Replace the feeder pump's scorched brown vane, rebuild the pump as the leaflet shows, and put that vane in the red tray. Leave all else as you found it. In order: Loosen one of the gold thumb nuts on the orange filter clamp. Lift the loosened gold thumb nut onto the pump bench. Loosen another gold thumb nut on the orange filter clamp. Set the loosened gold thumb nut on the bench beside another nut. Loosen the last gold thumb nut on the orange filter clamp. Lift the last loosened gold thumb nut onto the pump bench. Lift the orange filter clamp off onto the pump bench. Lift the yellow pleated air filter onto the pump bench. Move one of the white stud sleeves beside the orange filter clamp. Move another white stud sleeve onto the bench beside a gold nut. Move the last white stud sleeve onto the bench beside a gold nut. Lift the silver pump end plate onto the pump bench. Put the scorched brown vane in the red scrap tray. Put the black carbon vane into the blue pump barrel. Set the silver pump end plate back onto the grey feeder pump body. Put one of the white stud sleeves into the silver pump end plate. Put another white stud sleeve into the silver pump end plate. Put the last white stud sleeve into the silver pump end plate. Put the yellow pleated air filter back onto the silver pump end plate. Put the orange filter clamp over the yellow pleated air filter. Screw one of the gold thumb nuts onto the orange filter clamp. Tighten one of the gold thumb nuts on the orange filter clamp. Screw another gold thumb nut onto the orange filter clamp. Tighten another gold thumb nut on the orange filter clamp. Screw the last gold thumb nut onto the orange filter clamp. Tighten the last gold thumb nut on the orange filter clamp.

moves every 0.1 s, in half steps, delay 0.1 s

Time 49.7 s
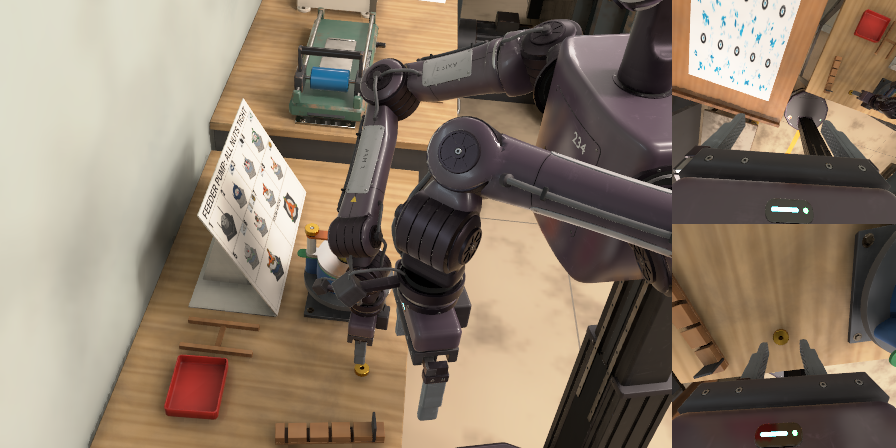C541 R526792495500600500521500598044e536683559 L533676391500600501486499599110e603604365

R478428555501586498500e514468555
R475440556500592500500e521476552
R475450556500594500500e522480546
R475454556501594498500
R476458554501596498500
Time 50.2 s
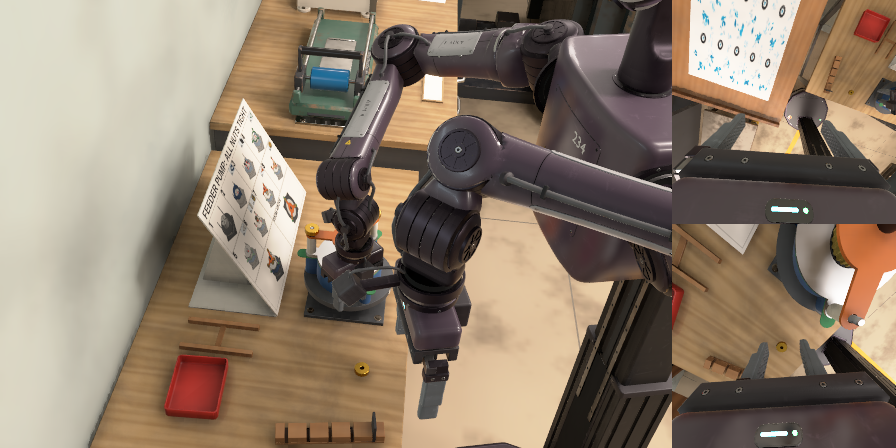C541 R519773510500600499586501552044e541675575 L533676391500600501486499599110e603604365

R477464552500596500500
R476468554500594500500
R476470554500594500500
R477474552500594500500
R476476554501594498500e511480517
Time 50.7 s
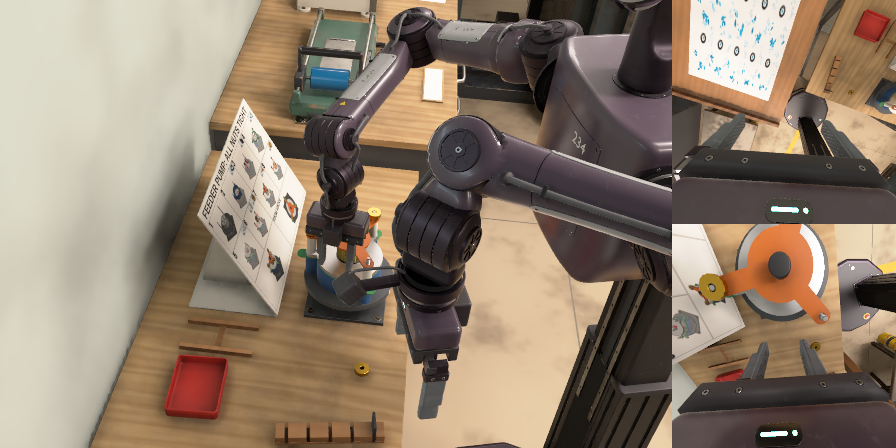C541 R512763525499600499593500463044e549672585 L533676391500600501486499599110e603604365

R476478554501594498500e508470517
R476482554500594500500e510480514
R476486554500594500500e514490514
R476492554500588500500
R478500551500578500500
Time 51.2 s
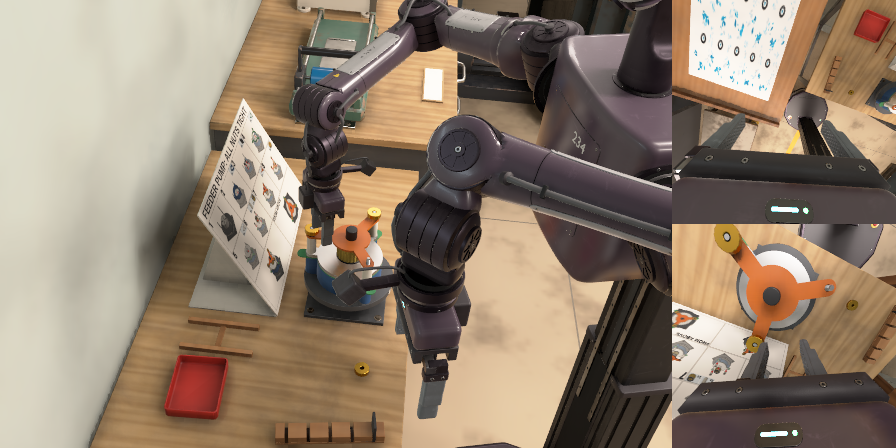C541 R505758540500600500527500404044e553666591 L533676391500600501486499599110e603604365

R483512539502558501500
R491528525502530501500
R495534511500510500500
R501530503
R503520499
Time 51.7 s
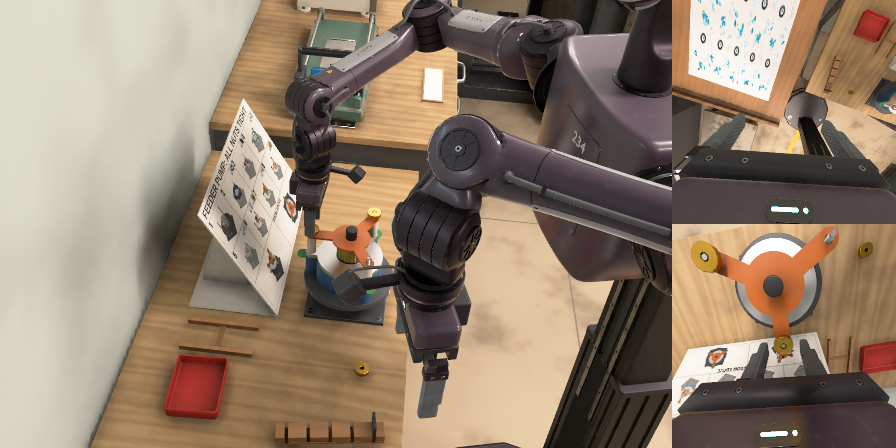C541 R500763549500600500483500401044e555668591 L533676391500600501486499599110e603604365

R503508499
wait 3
R503498499500500500460
R503498499500500500460
R503498499500500500460
hold
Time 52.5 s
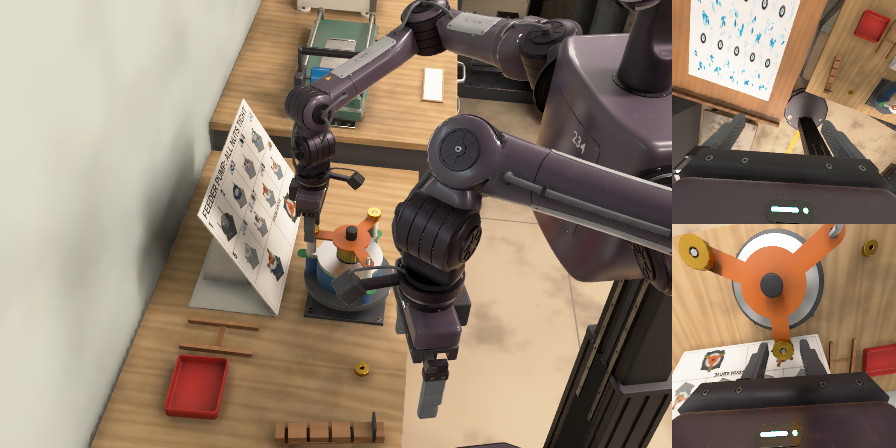C541 R500766549500600500483500401044e555669591 L533676391500600501486499599110e603604365

hold
R503498499499500502468
R501498498499494502500
R501498498500456500500
R501498498500414500500
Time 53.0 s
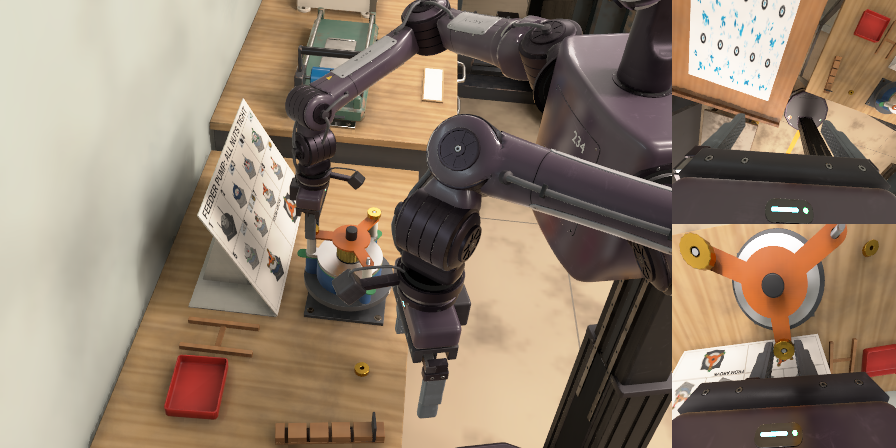C541 R500766549500600500485500401029e555669591 L533676391500600501486499599110e603604365

R501498498499396502500e491488496
R501498498499392502500
R502498497500392500500
R502498497500392500500
R502498497500392500500
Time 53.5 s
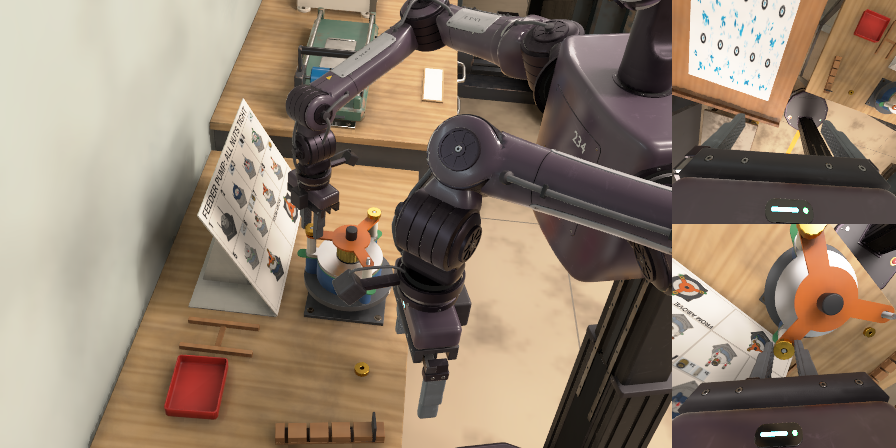C541 R500766549500600500571500429029e554667591 L533676391500600501486499599110e603604365

R502498497498394499500
R502498497498394499500e491486496
R502498497500392500500
R502498497500392500500
R502498497500392500500
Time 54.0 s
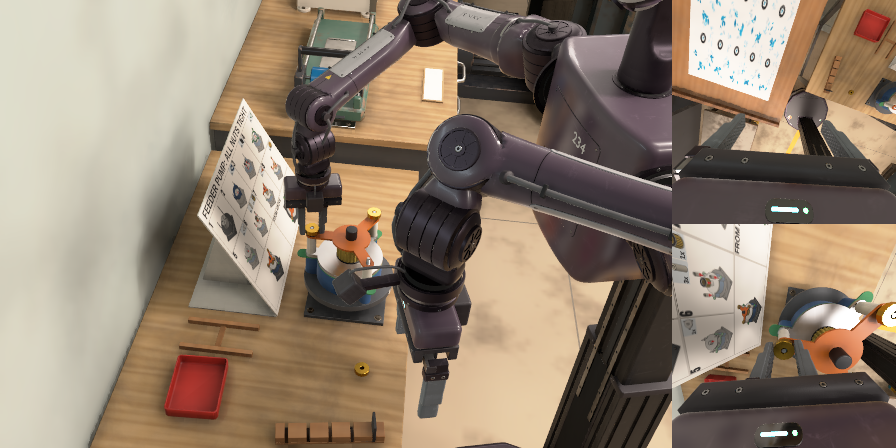C541 R500766549500600500597500525029e552664591 L533676391500600501486499599110e603604365

R504498498500392500500
R504498498500394500500
R504498498500394500500e488486492
R504498498500392500500
R504498498500392500500
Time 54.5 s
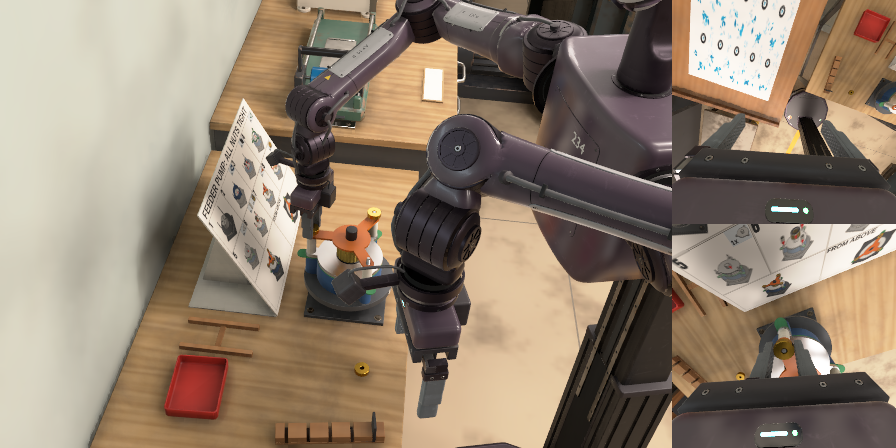C541 R500766549500600500529500596029e551661590 L533676391500600501486500599110e603604365

R504498498500394500500
R504498498500394500500
R504498498500392500500
R504498498500392500500e488484492
R503498499500394500500
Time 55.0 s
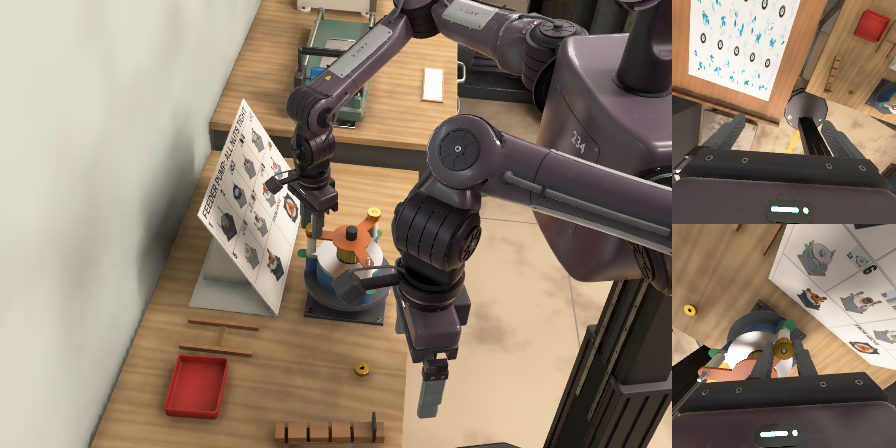C541 R500765549500600500432500573029e550659590 L533676391500600501486500599110e603604365

R503498499500394500500
R503498499500400500500
R503498499500438500500
hold
R503498499500496500500
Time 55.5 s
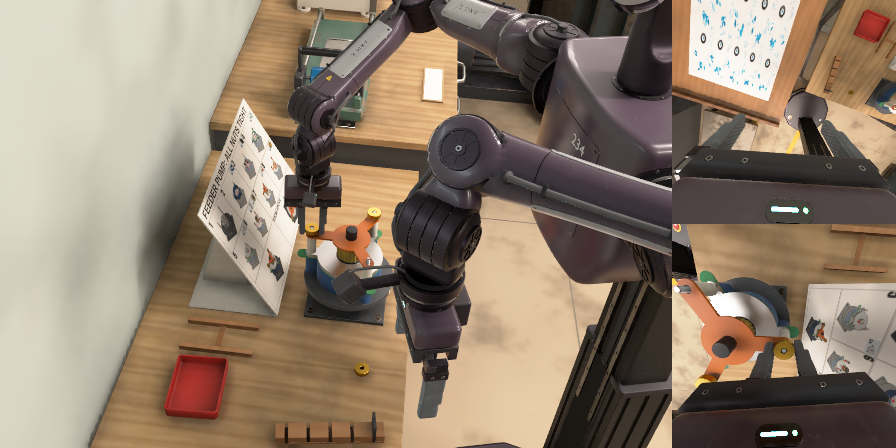C541 R500765549500600500400500494029e549656589 L533676391500600501486499599110e603605365

hold
hold
R503498499500502500514
R503498499500502500509
R503498499500500500500
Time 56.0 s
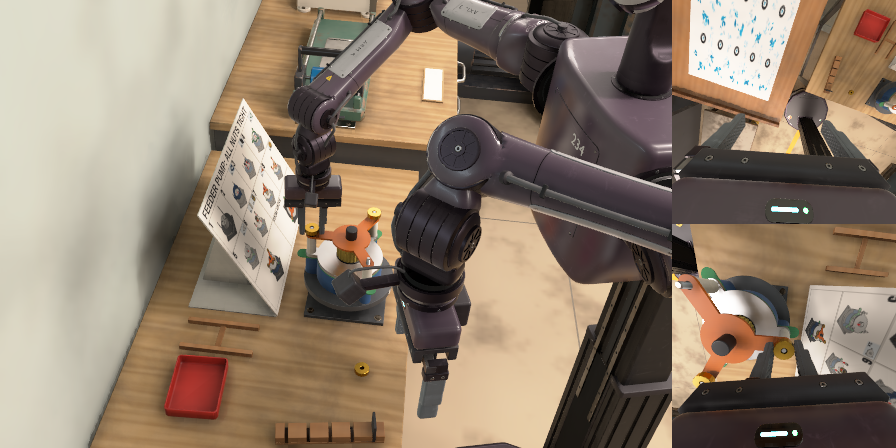C541 R500765549500600500400500493029e549656589 L533676391500600501486499599110e603605365

hold
R503500499500508500500
R502500501500546500500
R502498501500586500500
R502498501500604500500
